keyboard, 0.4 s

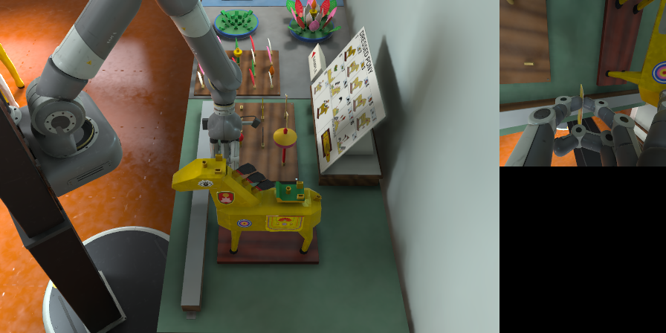R -82 1117 917, 0 94 -34, -1 -34 -94, 0, tips 0 -11 175, 30 126 155, 0 8 175, -30 -25 119. Base. Camera 1266, -1 78 63, 100 1 0

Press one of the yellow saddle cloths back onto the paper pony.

> d18 f7 w7 i5 e8 l1
